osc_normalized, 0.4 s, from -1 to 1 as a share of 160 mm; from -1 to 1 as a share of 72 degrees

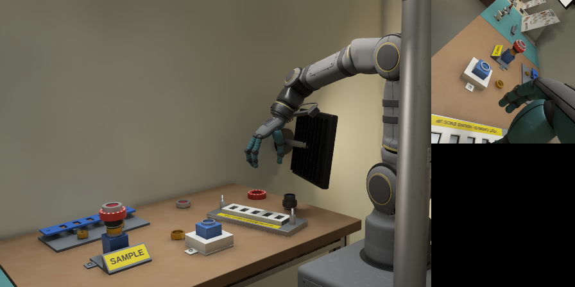R 379 67 167, 0 -1 -100, 28 96 -1, 56, tips 13 6 105, 18 75 106, 4 76 106. Base. Camera -455 858 428, 78 -59 -18, -61 -79 -4

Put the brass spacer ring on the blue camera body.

[0.227, 0.602, -0.234, -0.001, 0.001, 0.274, -0.24, 0.000, 0.020, -0.004, 0.000, -0.016, -0.002, 0.000, -0.027, -0.003, 0.000, 0.000, 0.000]
